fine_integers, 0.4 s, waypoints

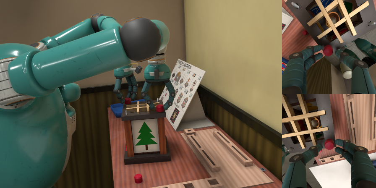R 449 -80 212, -1 1 -100, 93 -36 -1, 32, tips 0 -25 145, 12 24 146, -12 23 146. L 360 67 211, 0 0 -100, -77 -63 0, 32, tips 0 24 145, 12 -26 146, -12 -24 146. Base. Camera 193 -922 506, 22 94 -27, 97 -25 -9
44856,-7998,21217,-25783,-17760,46,3162,0,-2533,14508,1151,2357,14634,-1151,2319,14630,36044,6701,21122,-28355,13403,4,3247,0,2450,14548,1152,-2616,14648,-1151,-2399,14630,0,0,0

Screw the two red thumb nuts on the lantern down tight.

44836,-7988,21236,-14332,-27836,-65,3114,0,-2403,14546,1152,2382,14628,-1151,2349,14625,36345,6628,21286,-31339,-1389,-45,3193,0,2472,14544,1151,-2302,14629,-1151,-2406,14628,-9,-3,-3
